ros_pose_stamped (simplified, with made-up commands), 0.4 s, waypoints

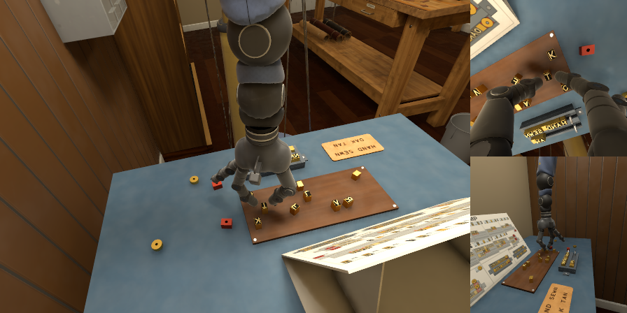R 231 -830 56, 0 0 -100, -100 -8 0, 73, tips 0 -22 176, 15 21 178, -15 125 156. Base. Camera 353 -1179 528, -34 65 -68, 92 38 -10
pose: {position: {x: 0.2306, y: -0.8299, z: 0.0562}, orientation: {x: 0.734, y: -0.679, z: 0.000, w: 0.000}}
gripper: {position: 0.0729}
thumb: {thumb_x: 0.0000, thumb_y: -0.0224, thumb_z: 0.1765}
index: {index_x: 0.0152, index_y: 0.0206, index_z: 0.1780}
middle: {middle_x: -0.0152, middle_y: 0.1253, middle_z: 0.1565}
base: {forward: 0.0000, left: 0.0000, turn_left: 0.000}

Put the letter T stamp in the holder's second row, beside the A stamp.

pose: {position: {x: 0.2342, y: -0.8328, z: 0.0697}, orientation: {x: 0.536, y: -0.844, z: 0.000, w: 0.001}}
gripper: {position: 0.0726}
thumb: {thumb_x: 0.0000, thumb_y: -0.0229, thumb_z: 0.1761}
index: {index_x: 0.0152, index_y: 0.0204, index_z: 0.1779}
middle: {middle_x: -0.0152, middle_y: 0.1266, middle_z: 0.1555}
